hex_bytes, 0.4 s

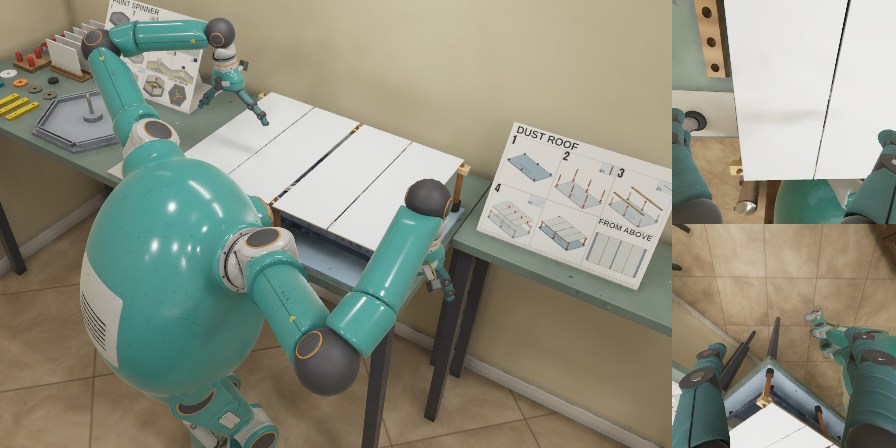R 165 864 791, 0 100 0, -96 0 -29, 126, tips 0 -75 146, 12 74 147, -12 74 147. L -239 906 1473, 7 100 1, 85 -6 -52, 126, tips 0 102 125, 12 -102 129, -12 -102 129. Base. Camera 2000, 2 65 76, 100 -3 0

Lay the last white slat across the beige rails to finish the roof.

8008008008008008000008008008008008008008008008006538165FD8A07A181700F800800800800800800800800800800800800
